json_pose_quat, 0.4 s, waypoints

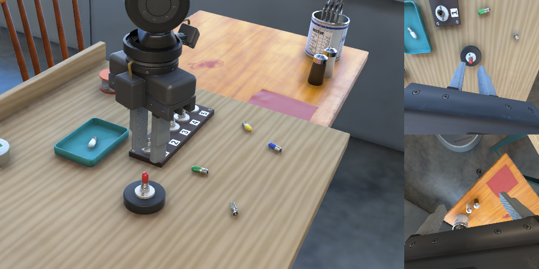R 456 27 247, 0 0 -100, 0 100 0, 110. L 272 669 94, 0 0 -100, -96 -29 0, 26. Camera -246 926 486, 71 -46 -54, -50 -86 9
{"right": {"position": [0.456, 0.027, 0.247], "rotation": [0.000, 0.000, -1.000, 0.001], "gripper": 0.110}, "left": {"position": [0.272, 0.669, 0.094], "rotation": [0.001, -0.803, 0.596, 0.001], "gripper": 0.026}}

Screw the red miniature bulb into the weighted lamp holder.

{"right": {"rotation": [0.000, 0.000, -1.000, 0.000]}, "left": {"position": [0.264, 0.654, 0.152], "rotation": [-0.001, -0.804, 0.594, 0.000]}}
